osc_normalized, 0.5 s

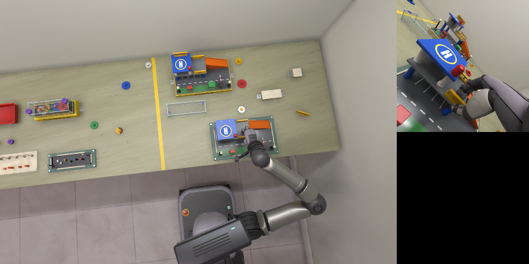R 459 -203 97, 10 4 -99, 100 -2 10, 18, tips 13 24 104, 20 55 105, 5 55 105, -8 35 52. Base. Camera 305 27 1319, 16 -1 -99, -11 -99 0

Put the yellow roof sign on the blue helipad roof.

[0.093, -0.303, 0.151, -0.008, 0.029, -0.088, 0.55, 0.000, 0.000, 0.000, 0.000, 0.000, 0.000, 0.000, 0.000, 0.000, 0.000, -0.002, 0.006, 0.000, 0.000, 0.000]
